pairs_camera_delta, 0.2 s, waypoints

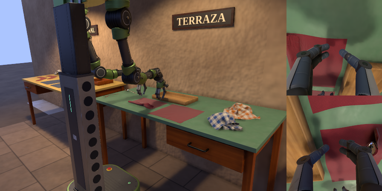R 154 17 1817, 4 96 26, -73 21 -65, 25, tips 0 -22 146, 12 20 147, -12 20 146. L -11 -22 1984, 4 97 26, 69 -21 70, 25, tips 0 21 145, 12 -20 147, -12 -20 147. Base. Camera 1355, -4 -96 -26

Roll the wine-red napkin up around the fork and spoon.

R: position x=+17 y=+3 z=+8 rotation rx=-0.1 ry=+0.4 rz=+0.2 grip=-1 thumb thumb_x=+0 thumb_y=+0 thumb_z=-1 index index_x=+0 index_y=+0 index_z=+0 middle middle_x=+0 middle_y=+0 middle_z=+0 | L: position x=+11 y=+2 z=+10 rotation rx=+0.1 ry=+0.0 rz=-0.1 grip=-1 thumb thumb_x=+0 thumb_y=+1 thumb_z=+0 index index_x=+0 index_y=+0 index_z=+0 middle middle_x=+0 middle_y=+0 middle_z=+0 | base forward=+0 left=+0 turn_left=+0.0
